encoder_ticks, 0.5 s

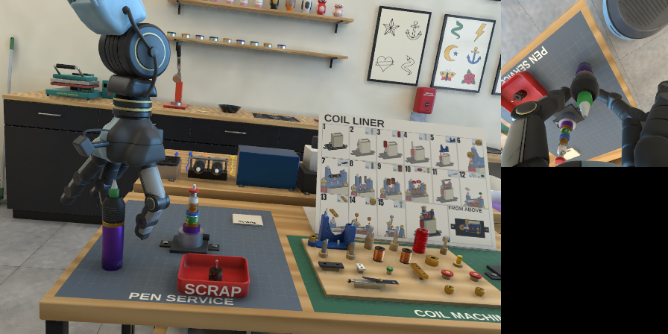R joints 40 43 39 113 -43 39 -99, 652 -97 75, 0 0 -100, -57 82 0, 43, tips 0 -35 175, 30 124 157, 0 31 177, -30 124 157. Torso joints 566. Base. Camera 579 -751 334, 39 89 -22, 92 -38 11
2501,2536,2492,3338,1563,2493,927,43,0,-35,175,30,124,157,0,31,177,-30,124,157,566,0,0,2048

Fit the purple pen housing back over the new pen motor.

2539,2522,2501,3376,1547,2475,918,34,0,-30,176,30,125,158,0,25,178,-30,125,156,567,0,0,2048
